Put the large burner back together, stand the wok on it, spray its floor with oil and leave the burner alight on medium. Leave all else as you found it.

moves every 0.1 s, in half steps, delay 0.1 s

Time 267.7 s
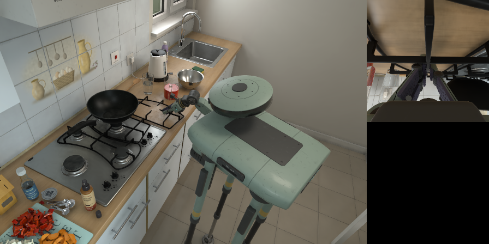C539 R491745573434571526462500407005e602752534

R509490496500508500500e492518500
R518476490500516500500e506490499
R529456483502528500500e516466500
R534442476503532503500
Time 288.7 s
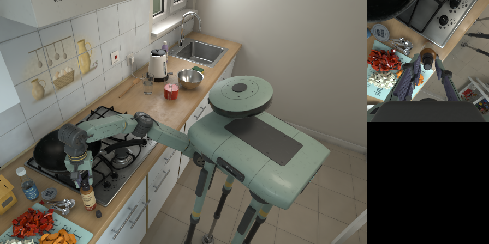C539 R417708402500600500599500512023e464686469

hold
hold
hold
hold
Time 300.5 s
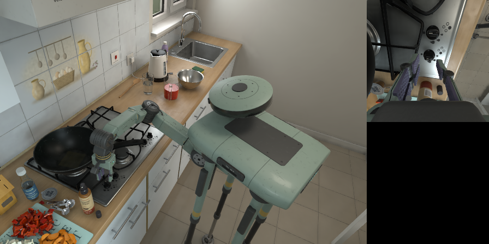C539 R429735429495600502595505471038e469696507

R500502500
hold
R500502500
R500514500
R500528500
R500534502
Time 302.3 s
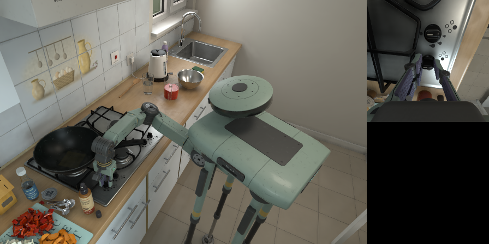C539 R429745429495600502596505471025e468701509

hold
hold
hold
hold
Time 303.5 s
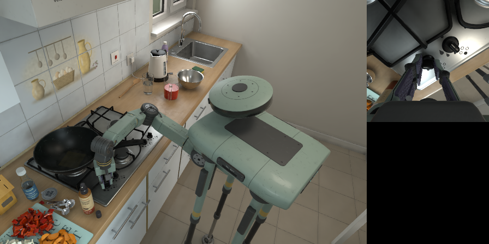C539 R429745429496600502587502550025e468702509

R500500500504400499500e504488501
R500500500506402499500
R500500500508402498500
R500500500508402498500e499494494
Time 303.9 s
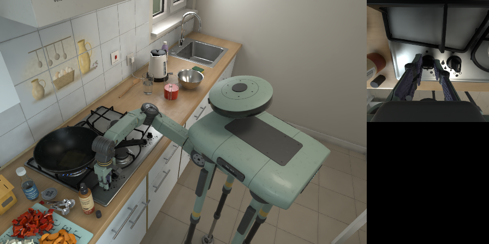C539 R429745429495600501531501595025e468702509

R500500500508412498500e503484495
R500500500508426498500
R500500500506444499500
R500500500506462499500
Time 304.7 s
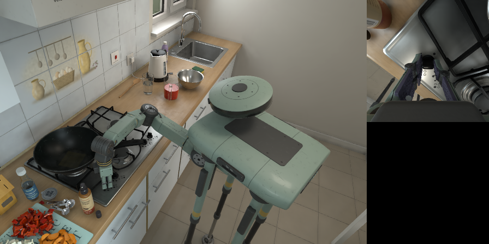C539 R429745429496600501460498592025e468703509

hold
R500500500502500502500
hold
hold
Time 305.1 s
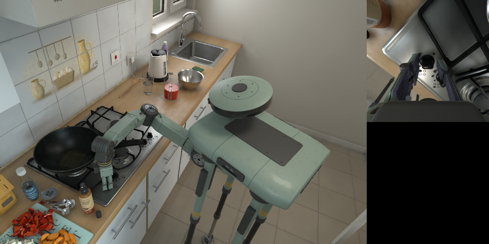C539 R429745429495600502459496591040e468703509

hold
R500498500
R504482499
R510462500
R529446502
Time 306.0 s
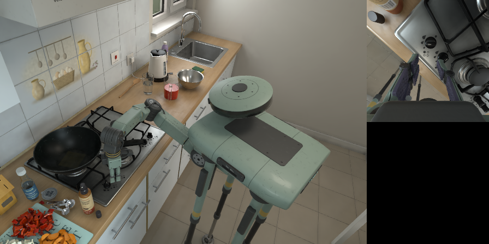C539 R442729431495600502459496591040e473694512

R534474507
R519488504
hold
R500500500
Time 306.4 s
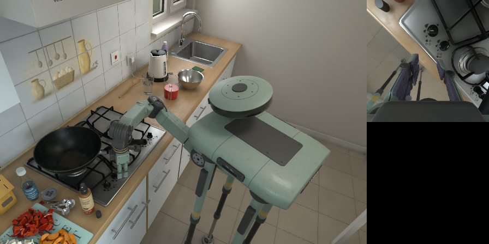C539 R447725432495600502459496591040e474693513

hold
hold
hold
hold
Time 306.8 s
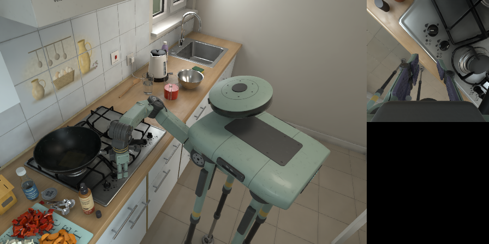C539 R447725432495600502459496591040e474693513

hold
hold
hold
hold
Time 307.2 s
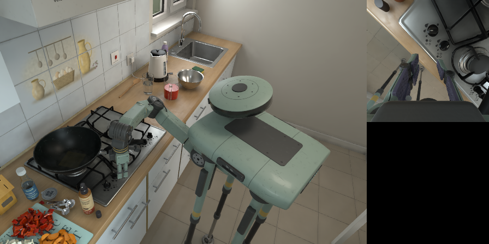C539 R447725432495600502459496591040e474693513

done
